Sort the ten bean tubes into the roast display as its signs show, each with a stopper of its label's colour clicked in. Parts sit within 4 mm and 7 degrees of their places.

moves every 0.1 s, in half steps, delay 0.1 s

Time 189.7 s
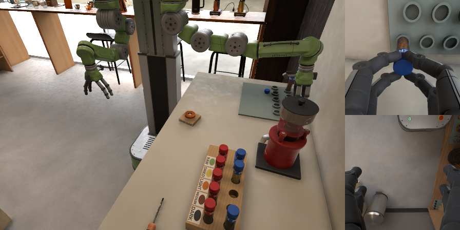C537 R389653502500600500594500467126t518426647i518574647m482574647r482426647e412618570 L654646466513599495532500595002t520509644i518490644m482492644r482510645e577589499

L500482500
L498468500
L496460503t499493497i500514494m500512495r500487494
L494464503t499495498i500511495m500509496r500490495
L494480503
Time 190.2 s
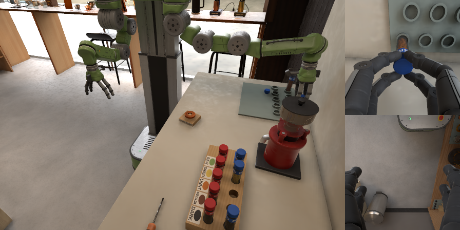C537 R391653501500600500594501467126t518426647i518574647m482574647r482426647e412618570 L655642466511599497532500595003t520510645i518490646m482492645r482510646e577586499

Lr500489496
hold
Lt499493497i500513494m500511495r500487495
Lt499492497i500515494m500512495r500485494
Lt499491496i500516492m500514493r500484492
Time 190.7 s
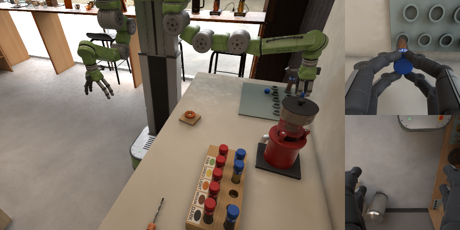C537 R390653502500600500594500467126t518426647i518574647m482574647r482426647e412618570 L654640466511599497532500595003t520510645i518490646m482492645r482511646e577585499

L491492506r500484493e496510503
L474484513500500502500e485526507
L455476521
L442468527500500502500
L439466530
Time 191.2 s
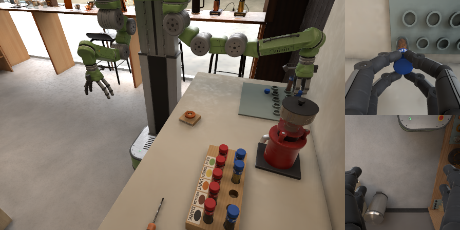C537 R390653502500600500594500467126t518426647i518574647m482574647r482426647e412618570 L650637468510599497532500595003t520509645i518491646m482492645r482510645e573590500

L444468527
L457476520
L478488510
L493496503
hold
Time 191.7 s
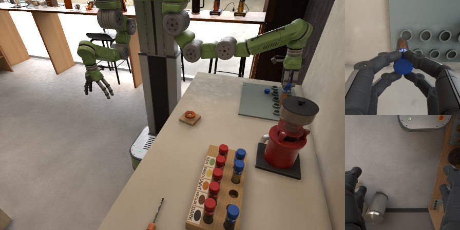C537 R390653502500600500594500467126t518426647i518574647m482574647r482426647e412618570 L638630473510599497532500595003t520509645i518491646m482492645r482510645e565594504

hold
hold
R498494502e500494500 L496490503e502494500
R498480502e500480500 L496478503e502480500
R498464502e500464500 L498462502e502464500
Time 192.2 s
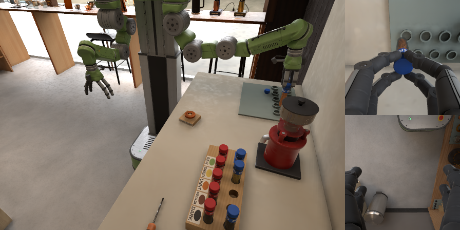C537 R390653502500600500594500467126t518426647i518574647m482574647r482426647e412618570 L638630473509600497532500595003t520509645i518491646m482492645r482510645e565593504

R498454502e500454500 L498452502e502454500
R498452502e500452500 L498450502e502452500
R498460502e500458500 L498456502e502458500
R498474500e500474500 L498472502e500472500
hold
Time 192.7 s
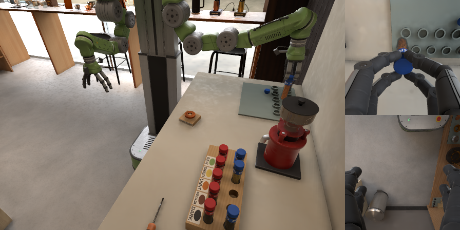C537 R390642502500600500594500467126t518426647i518574647m482574647r482426647e412607570 L638619473510599497532500595003t520509645i518491646m482492645r482510645e565582504

hold
R498500502 L498498500
hold
hold
hold
B506499500
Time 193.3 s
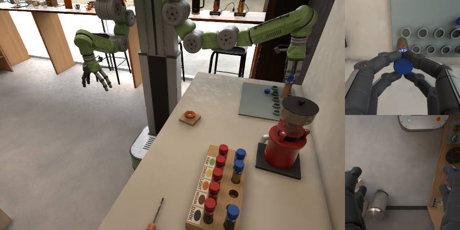C537 R390640502500600500594500467126t518426647i518574647m482574647r482426647e412606570 L638618473509600497532500595003t520509645i518491646m482492645r482510645e565581504

B517498500
B531496500
B542495500
R491506487 B550494500
B555493500
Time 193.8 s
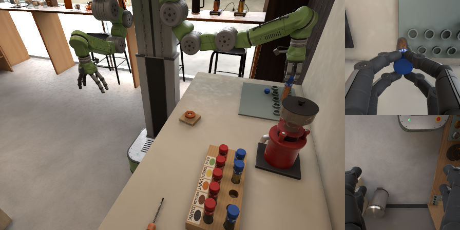C537 R386640493499600500594500467126t518426647i518574647m482574647r482426647e407606559 L633618464509600496532500595003t520509645i518491646m482492645r482510645e560581494

B556493501
B552493501
B544494500
B535496500
B524498500
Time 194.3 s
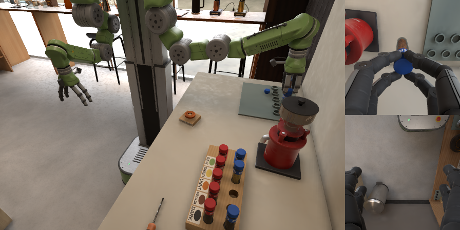C537 R372641465500600501594500467126t518426647i518574647m482574647r482426647e395606535 L620618438510599497532499595003t520509645i518491646m482492645r482510645e547581469

hold
hold
hold
hold
hold
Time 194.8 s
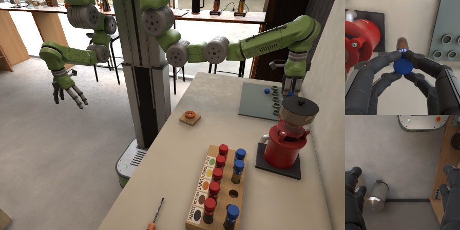C537 R371640461500600500594500467126t518426647i518574647m482574647r482426647e392606530 L618618433509600497532500595003t520509645i518491646m482492645r482510645e545581464

hold
hold
hold
hold
hold
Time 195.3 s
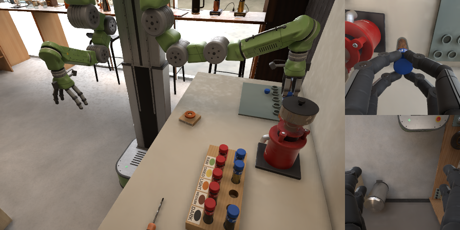C537 R370641460500600500594500467126t518426647i518574647m482574647r482426647e392606529 L618618432510599497532500595003t520509645i518491646m482492645r482510645e545581464

L467514506
L434532507
L409544503
L400544499
L395546492
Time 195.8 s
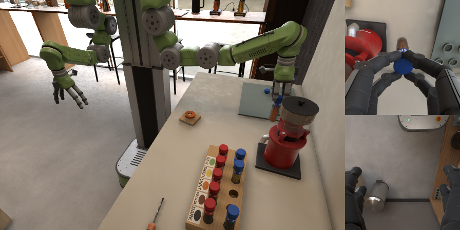C537 R370640461500600500594500467126t518426647i518574647m482574647r482426647e392606529 L607624434510599497532500595003t520509645i518491646m482492645r482510645e535589466

L397544481
L399540464500502502500
L406530447
L419514426498502502500e462508483
L434496411498502502500e483496467
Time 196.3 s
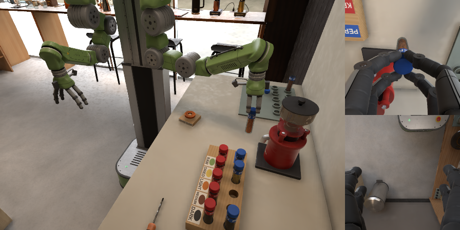C537 R370640461500600500594500467126t518426647i518574647m482574647r482426647e392606529 L581635426510599497533499595003t520509645i518491646m482492645r482510645e514599469

L453476403500502502500
L469458402500502502500
L484440405
L494428414498502500500
L505422418498504500500
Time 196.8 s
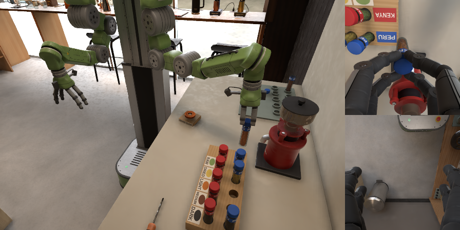C537 R370640461500600500594500467126t518426647i518574647m482574647r482426647e392606529 L569628401509600497534499594003t520509645i518491646m482492645r482510645e515592456

L513422418
L518434411498502498500
L518448403498502498500
L505466397498504498500e524448422
L486480395e510458425
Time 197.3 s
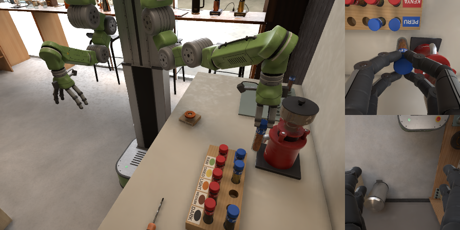C537 R370640461500600500594500467126t518426647i518574647m482574647r482426647e392606529 L573611377508600498536499593003t520509645i518491646m482492645r482510645e523572437

L461500402e492472436
L441514416496502499500e478486449
L427538439e465520468
L421556462498502498500
L426578488
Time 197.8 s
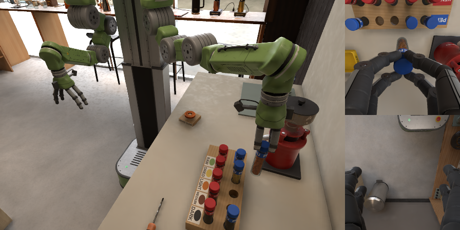C537 R370641461500600500594500467126t518426647i518574647m482574647r482426647e392606529 L562612352509600497538500593003t520509645i518491646m482492645r482510645e520565421

L440586503
L460578514498502500500
L478558514
L490530510
hold
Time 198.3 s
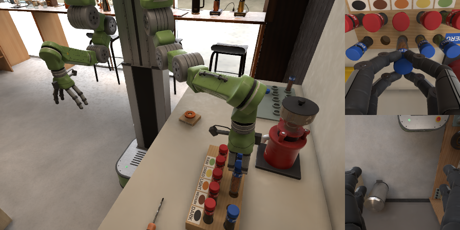C537 R370640461500600500594500467126t518426647i518574647m482574647r482426647e392606529 L548632352509600496539500592003t520509645i518491646m482492645r482510645e512582424

hold
hold
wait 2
L501496504
hold
hold
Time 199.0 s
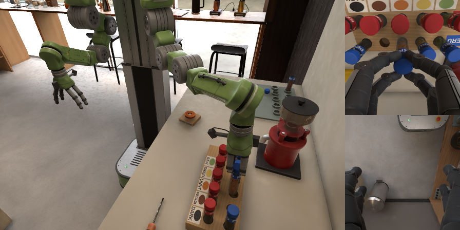C537 R370640461500600500594500467126t518426647i518574647m482574647r482426647e392606529 L548634352509600496539500592003t520509645i518491646m482492645r482510645e512583425

L498496502
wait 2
L502502502
L508506500
L506508501
L502510502
L498514502
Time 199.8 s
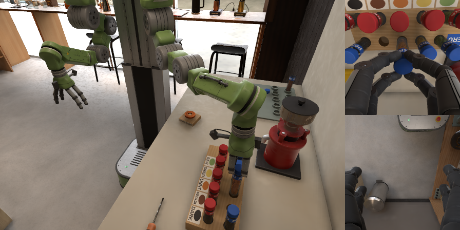C537 R370640461500600500594500467126t518426647i518574647m482574647r482426647e392606529 L549635352509600496539500592003t520509645i518491646m482492645r482510645e513583424

L498520502
L496526501
L498528500
L498526500
L498522502
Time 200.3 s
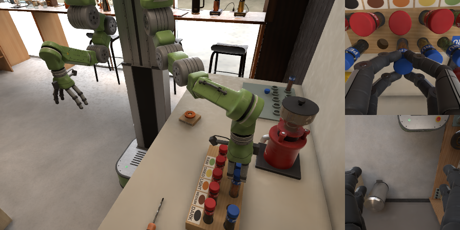C537 R370640461500600500594500467126t518426647i518574647m482574647r482426647e392606529 L549642351509600496539500592003t520509645i518491646m482492645r482510645e512586424

L498512502
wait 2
L498498502i500516493m500513494
Lt499497498i500509496m500507497r500491496
Lt499507500i500495499m500494500r500504499
Lt499514502i500486501m500485502r500513501
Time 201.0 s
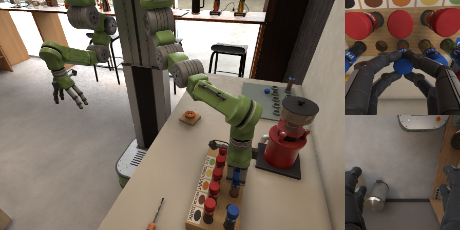C537 R370640461500600500594500467126t518426647i518574647m482574647r482426647e392606529 L549645351509600496539500592003t520510645i518490646m482492645r482511645e512588424

Lt499515502i500484501m500483502r500514501
Li500485501m500483502r500512502
Lt499503500i500494501m500493501r500505501
Li500499500m500499500
L498494502t500499500
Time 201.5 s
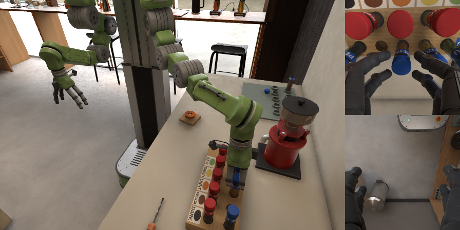C537 R370640461500600500594500467126t518426647i518574647m482574647r482426647e392606529 L549645351509600496539500592035t518525647i518474647m482474647r482525647e512588424

L499478504500500498500
L499462506499500496500i500501500
L500460520
L500466533
L501476538
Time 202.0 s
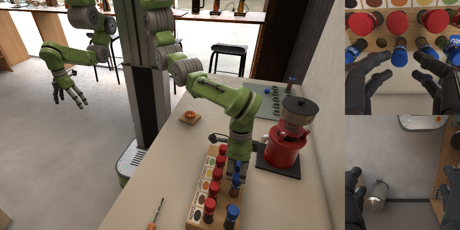C537 R370640461500600500594500467126t518426647i518574647m482574647r482426647e392606529 L550639352511599495539500592033t519524647i518475646m482475647r482525647e512587426

L503484536e498518521
L503492524e501512514
Le501502506
hold
hold
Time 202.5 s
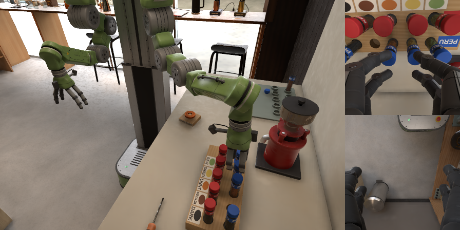C537 R370640461500600500594500467126t518426647i518574647m482574647r482426647e392606529 L550636359511599495539500592033t519524647i518475646m482475647r482525647e511590430

hold
B498500500
B491500500
B479501500
B466502500
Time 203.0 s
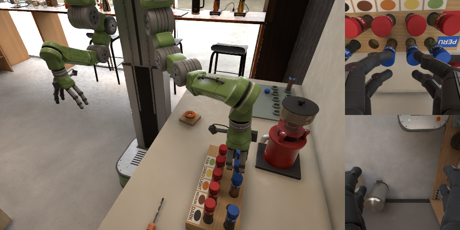C537 R371641462500600501594500467126t518426647i518574647m482574647r482426647e393606531 L551636360511599496539499592033t519524647i518475646m482475647r482525647e512589431

B455503500
B446504500
B440504500
B436504500
L496500499 B434504500
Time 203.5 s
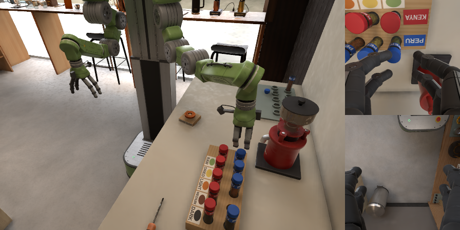C537 R382640488500600500594500467126t518426647i518574647m482574647r482426647e402606554 L562636386510599495539500592033t519524647i518475647m482475647r482525647e521589454

B435504500
B439503500
B445503500
B454503500
B464503500
